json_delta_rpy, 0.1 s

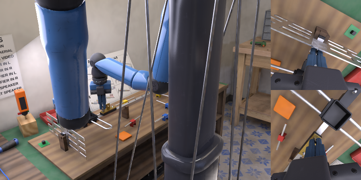R 470 -156 134, 0 0 -100, 68 73 0, 6. L 469 35 121, 0 0 -100, 97 24 0, 5. Base. Camera -421 512 666, 65 -65 -38, -72 -69 -4

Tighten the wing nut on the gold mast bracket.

{"right": {"rotation": {"roll": 0.0, "pitch": -0.1, "yaw": -12.5}, "grip": 0.18}, "left": {"position": {"x": 0.4, "y": -0.2, "z": -0.2}, "rotation": {"roll": -0.1, "pitch": 0.1, "yaw": -12.4}, "grip": 0.02}}
